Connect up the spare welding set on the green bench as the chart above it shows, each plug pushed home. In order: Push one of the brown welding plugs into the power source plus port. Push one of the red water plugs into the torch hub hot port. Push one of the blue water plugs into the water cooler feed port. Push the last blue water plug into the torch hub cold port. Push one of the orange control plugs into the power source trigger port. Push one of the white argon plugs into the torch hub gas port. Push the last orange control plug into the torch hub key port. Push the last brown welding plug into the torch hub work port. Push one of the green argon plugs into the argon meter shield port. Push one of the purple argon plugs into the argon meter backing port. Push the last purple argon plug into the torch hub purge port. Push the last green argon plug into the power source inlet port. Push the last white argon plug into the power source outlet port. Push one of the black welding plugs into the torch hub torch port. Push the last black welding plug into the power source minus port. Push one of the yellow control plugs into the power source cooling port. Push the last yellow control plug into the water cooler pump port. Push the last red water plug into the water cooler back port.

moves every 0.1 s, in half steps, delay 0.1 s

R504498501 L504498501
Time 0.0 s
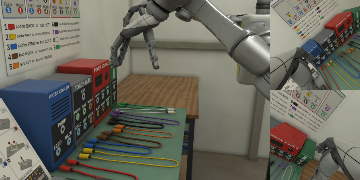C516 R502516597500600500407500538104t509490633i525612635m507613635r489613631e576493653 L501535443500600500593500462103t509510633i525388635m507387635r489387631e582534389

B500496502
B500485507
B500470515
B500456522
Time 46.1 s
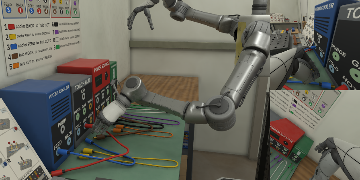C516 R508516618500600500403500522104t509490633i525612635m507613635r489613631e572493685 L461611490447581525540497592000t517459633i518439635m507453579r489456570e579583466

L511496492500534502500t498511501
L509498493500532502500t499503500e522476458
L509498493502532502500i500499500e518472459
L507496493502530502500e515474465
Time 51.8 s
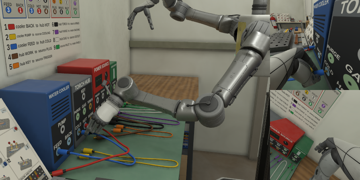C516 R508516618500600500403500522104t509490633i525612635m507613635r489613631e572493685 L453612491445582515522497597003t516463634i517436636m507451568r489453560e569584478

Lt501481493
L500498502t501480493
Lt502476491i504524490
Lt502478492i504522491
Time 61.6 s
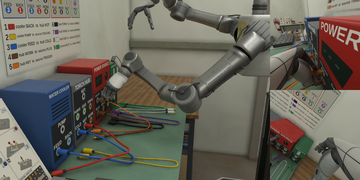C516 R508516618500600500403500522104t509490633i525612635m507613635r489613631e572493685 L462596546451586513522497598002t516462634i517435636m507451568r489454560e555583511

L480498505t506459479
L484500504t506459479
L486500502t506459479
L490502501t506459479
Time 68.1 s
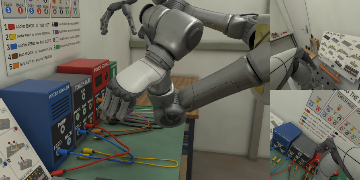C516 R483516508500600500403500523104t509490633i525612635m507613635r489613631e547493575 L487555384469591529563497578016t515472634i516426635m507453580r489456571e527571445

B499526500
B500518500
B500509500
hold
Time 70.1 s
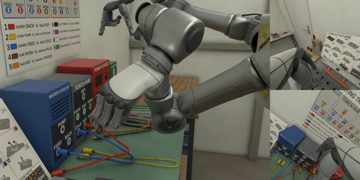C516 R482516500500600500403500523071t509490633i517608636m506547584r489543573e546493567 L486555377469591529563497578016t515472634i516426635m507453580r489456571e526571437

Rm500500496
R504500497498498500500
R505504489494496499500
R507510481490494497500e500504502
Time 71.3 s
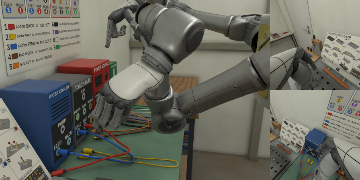C516 R492522475519587455402521500071t509490633i517608636m506547580r489544571e547499571 L486555377469591529563497578016t515472634i516426635m507453580r489456571e526571437

R540476428429498472500e509536523
R535460434424504466500e509534521
R522444444420510461500e512538525
R504430461415518458500e511542523
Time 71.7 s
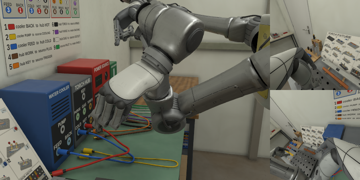C516 R499513460533548419409539486071t509490633i517608636m506547580r489544571e549504576 L486555377469591529563497578016t515472634i516426635m507453580r489456571e526571437

R481422481412528450500e514542524
R456418504411536444500e513540520
R435420526414542436500e513536520
R417428544417546429500e513522518
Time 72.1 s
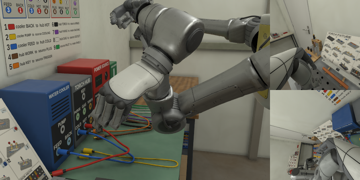C516 R490493459517481403425561475071t509490633i517608636m506547580r489544571e552509580 L486555377469591529563497578016t515472634i516426635m507453580r489456571e526571437

R407442556422548422500e510506513
R399464569425550418500e507502507
R394494580429552411500e507496507
R394532592432556409500e505490503
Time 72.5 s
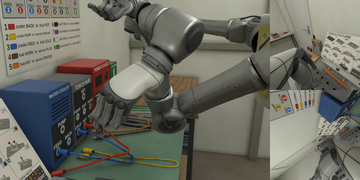C516 R467484473462441429456579458071t509490633i517608636m506547580r489544571e555509583 L486555377469591529563497578016t515472634i516426635m507453580r489456571e526571437

R402572603438562406500e507486505
R419610611444566403500e507486505
R446644613451568400500e507484505
R478670616459570401500e507480503
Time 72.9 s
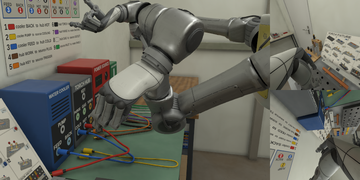C516 R447506498407469480488577437071t509490633i517608636m506547580r489544571e557506585 L486555377469591529563497578016t515472634i516426635m507453580r489456571e526571437

R517686615467574400500e507480503
R554690609475574400500
R592684602484574401500
R622666602492574404500
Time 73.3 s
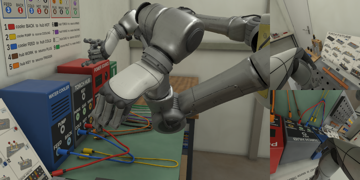C516 R456548523411536529503567426071t509490633i517608636m506547580r489544571e559503587 L486555377469591529563497578016t515472634i516426635m507453580r489456571e526571437

R637638609499572407500
R635604622502568413500
R623570636499566421500e519506518
R611544640493560426500e526524527
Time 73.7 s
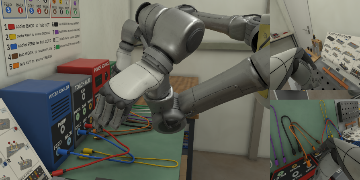C516 R484573549468574559505564423071t509490633i517608636m506547580r489544571e564501591 L486555377469591529563497578016t515472634i516426635m507453580r489456571e526571437

R602526635484554430500e531532530
R598510617477546437500e530528528
R597496595472540443500e530526526
R591486574469532450500e527524522
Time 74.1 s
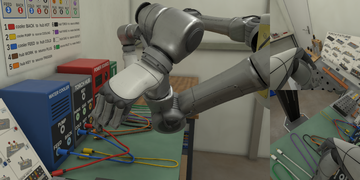C516 R507577574523585548504549413071t509490633i517608636m506547580r489544571e573506598 L486555377469591529563497578016t515472634i516426635m507453580r489456571e526571437

R581478559465526457500e527520518
R572474548464522463500e522520515
R562472539465518471500e520516513
R553472531467514479500e516514512
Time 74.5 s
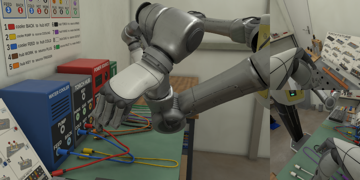C516 R523572584550584521499525403071t509490633i517608636m506547580r489544571e580510603 L486555377469591529563497578016t515472634i516426635m507453580r489456571e526571437

R544470526471512482500e515512508
R535474521476508487500e507516507
R526478514480506491500e503510504
R520484509485504494500e504508501
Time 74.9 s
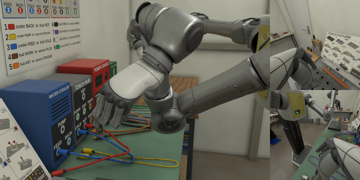C516 R531567588559581502495506400071t509490633i517608636m506547580r489544571e584511605 L486555377469591529563497578016t515472634i516426635m507453580r489456571e526571437

R513490504491502495500e498508498
hold
R504498497
hold
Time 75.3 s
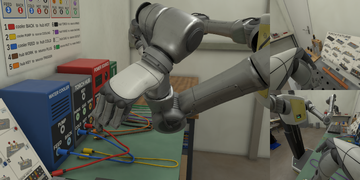C516 R532566589560580498494503400071t509490633i517608636m506547580r489544571e585512605 L486555377469591529563497578016t515472634i516426635m507453580r489456571e526571437

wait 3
R503496495
R503496493
hold
hold
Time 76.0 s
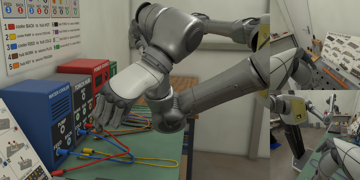C516 R533565588560580498494503400071t509490633i517608636m506547580r489544571e585511605 L486555377469591529563497578016t515472634i516426635m507453580r489456571e526571437

R501540496t500503501i499502500
R503584495t501506501i500499500
R503606495t502509501i500495500
R501606496500502502500t502510500i500491500e482550490
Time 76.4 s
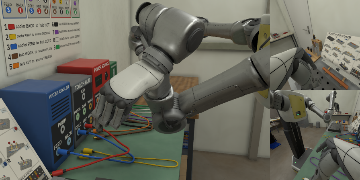C516 R533580588561579498494502400064t510496634i516606636m506547580r489544571e583519605 L486555377469591529563497578016t515472634i516426635m507453580r489456571e526571437

R503604495t502509500i500490500e482550488
R503602495t502509500i500490500e480558485
R503602495t502510500i500490500e477562481
R503596493t502510500i500490500e473556478
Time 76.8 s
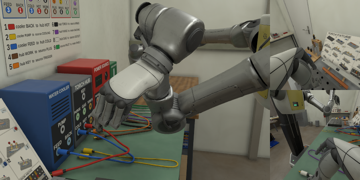C516 R533602588561580497493502400046t512508634i516592636m506547580r489544571e580530602 L486555377469591529563497578016t515472634i516426635m507453580r489456571e526571437

R503560495t502510500i500489500
R504520497t502509500i500489500
R502498498t502509500i500489500
Rt501508500i500489500
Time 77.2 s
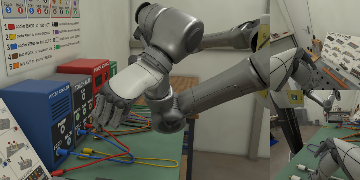C516 R533610587560580498493503400027t514520634i517579636m506547580r489544571e578534601 L486555377469591529563497578016t515472634i516426635m507453580r489456571e526571437

Rt501507500i500489500
Rt501508500i499494500
Ri500497499
Rt501511497i502486496m500500498r500500499
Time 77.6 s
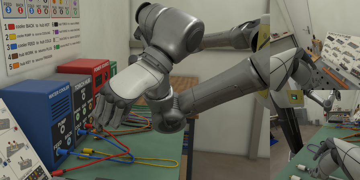C516 R533610587560580498493503400012t515530634i517569635m506547580r489544571e578534601 L486555377469591529563497578016t515472634i516426635m507453580r489456571e526571437

Rt502522493i504475491m500500496r500500497
Rt500500501i499502501m500500501r501500500
R512504496t499494502i499508503m500500502r500500501
R533518493500502500500t499493503i498513504
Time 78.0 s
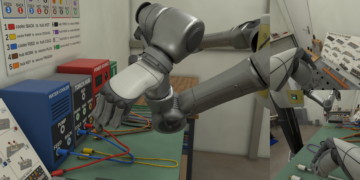C516 R534611587560580498493503400003t516535633i517562634m507547580r490544571e579534601 L486555377469591529563497578016t515472634i516426635m507453580r489456571e526571437

R551532493500504500500
R557538492500506500500
R551538493
R535540493
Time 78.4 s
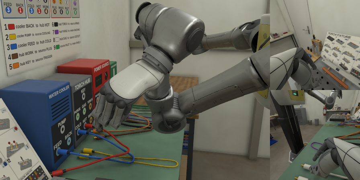C516 R544619586560580496490503401008t516533634i517567635m507547580r489544571e588536605 L486555377469591529563497578016t515472634i516426635m507453580r489456571e526571437

R518536495500502502500
R508528497
R504514497
R502504498500500500500
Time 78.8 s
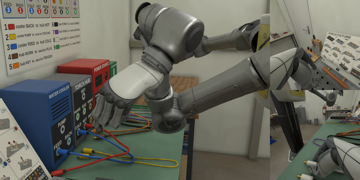C516 R546625586560580496489503401007t516534634i517567635m507547580r489544571e589539605 L486555377469591529563497578016t515472634i516426635m507453580r489456571e526571437

hold
hold
Rt501503500i500498500
Rt501506500i500495500
hold
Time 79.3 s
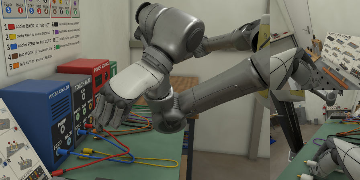C516 R546625586560580496489503401005t516535635i517565636m507547580r489544571e588540605 L486555377469591529563497578016t515472634i516426635m507453580r489456571e526571437

Rt501506500i500495500
Rt501513496i502488496m500500499r500500499
Rt503528488i505474487m500500497r500500497
Rt505540478i508462477m500500496
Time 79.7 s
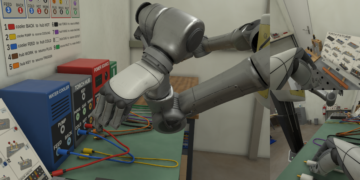C516 R546625586560580496489503401001t516538634i518562635m507547578r489544569e588540605 L486555377469591529563497578016t515472634i516426635m507453580r489456571e526571437

Rt505540479r500500497
Rt505540479i507463479m500500497r500500497
Rt505540480m500500497r500500497
Rt505539479m500500497r500501497
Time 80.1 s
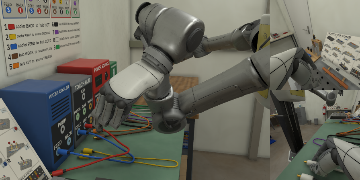C516 R546625586560580496489503401000t517538634i518562635m507547574r489544565e588540605 L486555377469591529563497578016t515472634i516426635m507453580r489456571e526571437

Rt505539479m500500497r500501497
Rt505539479m500500497r500501497
R501496496t505539479m500500497r500501497
R501470496t505539480i508462478m500500497e501480504
R499438496500504500500t504536482i507464480m500500497r500501498e506460511
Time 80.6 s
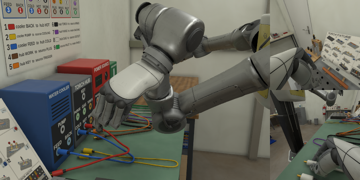C516 R546624586560580496489503401000t517539634i518563635m507547571r489545562e589538605 L486555377469591529563497578016t515472634i516426635m507453580r489456571e526571437

R492408497500512500500t503530487i505470486m500501497r500501498e516450516
R481396497500522500500t504534484i507467483r500501499e520448515
R473394494498530500500t504537481i507463479e516446512
R469398492498534498500t505539480i508462478
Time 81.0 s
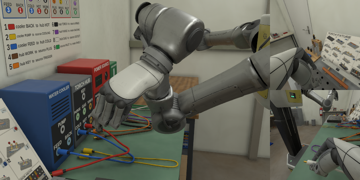C516 R543606585558580489478503402001t517539634i517563635m507548568r489546560e594526609 L486555377469591529563497578016t515472634i516426635m507453580r489456571e526571437

R462408491498538498500t505539480
R460424490500538500500t505539480
R458438488500538500500t505538480
R458448488498540500500t505538480
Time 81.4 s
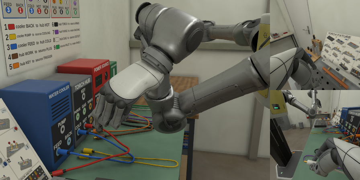C516 R535588583554580474454503411001t517539634i517563635m507549567r489547560e598518611 L486555377469591529563497578016t515472634i516426635m507453580r489456571e526571437

R458456488498540500500t505538480
R458460486500540502500t505538480
R457464484500538502500t504538480
R459468480500538500500t504538480e508480501
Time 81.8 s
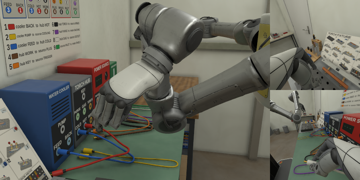C516 R525579580545580460431502428001t517539634i517563635m507549567r489547560e601514611 L486555377469591529563497578016t515472634i516426635m507453580r489456571e526571437

R460472477500540500500t504538480e510474501
R460474473500540502500t504538480
R461478471500540502500t504538480
R463482469500540502500t504538480
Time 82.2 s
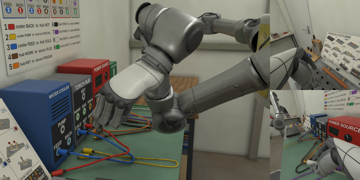C516 R515574575532580449413503450001t517539634i517563635m507549567r489547560e604509612 L486555377469591529563497578016t515472634i516426635m507453580r489456571e526571437

R465486465500538502500t504538480i508461477
R464488463500538502500t504538480
R464490459500540502500t504538480
R464492459502540502500t505538480
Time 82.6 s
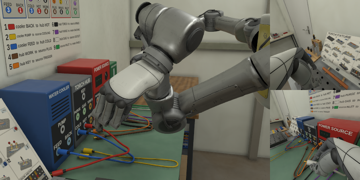C516 R507571568517579442403503476001t517539634i518563635m507549567r489547560e606505612 L486555377469591529563497578016t515472634i516426635m507453580r489456571e526571437

R465494457502540502500t505538480
R467494456502540502500t505538480e480460489
R472494460500534502500t505538480e478458487
R477494465500528502500t505538480e478482491
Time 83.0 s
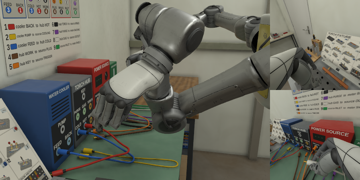C516 R498570560500580440400503504000t517539634i518563635m507549567r489547560e604497610 L486555377469591529563497578016t515472634i516426635m507453580r489456571e526571437

R481498466500524502500t505538480e488514500
R490498475498516502500t505538480
R498498488498508502500t505538480
R501498496500502502500t504537481i507462478
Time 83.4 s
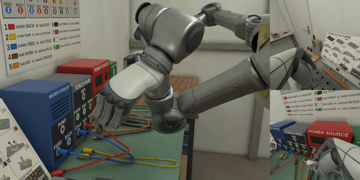C516 R495570555491580440402503518000t517539634i518563635m507549567r489547560e603499610 L486555377469591529563497578016t515472634i516426635m507453580r489456571e526571437

Rt503529487i506469484
R501500496t502522492i504476490m500501498r500501499
R491500483500512500500t501517494i503481492m500501499
R481502464500528500500t501518494
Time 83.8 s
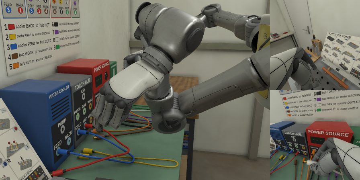C516 R494570554490580440402502519002t516538634i517563635m507549566r489547559e603502610 L486555377469591529563497578016t515472634i516426635m507453580r489456571e526571437

R473504453500538500500t502523491i504478490m500499501r500499501
R471504452500540502500t502527489i505474488
R472506449500540502500t503531486i506470485
R474508447500538502500t504535484i507467483
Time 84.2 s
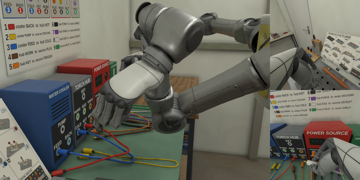C516 R488571546476580445410503544002t516538634i517562635m507548567r489547560e596515610 L486555377469591529563497578016t515472634i516426635m507453580r489456571e526571437

R476510447500538502500t504538481i507464480e430546474
R478512447500540500500t505540480i508462478
R478514445500540500500t505540479
R478512445500538500500t505539480
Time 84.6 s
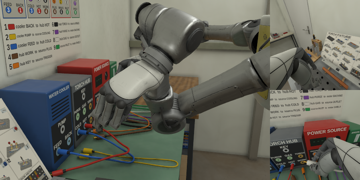C516 R482573536461579453426503567001t517538634i518562635m507548567r489546560e581524604 L486555377469591529563497578016t515472634i516426635m507453580r489456571e525571436

R478514445502538500500t505539480
R478514447502540500500t505539480
R478516445502540500500t505539480e412536426
R478518447502538498500t505539480e416530419
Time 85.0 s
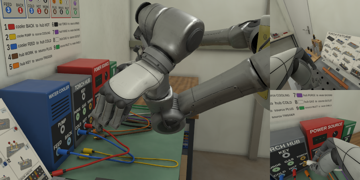C516 R477576526449579466448503585001t517539634i518562635m507548567r489546560e564533591 L486555377469591529563497578016t515472634i516426635m507453580r489456571e525571437

R479520451502538498500t505539480e421528414
R479522455502538498500t505539480
R478524459502540498500t505539480
R480526462502540498500t505539480
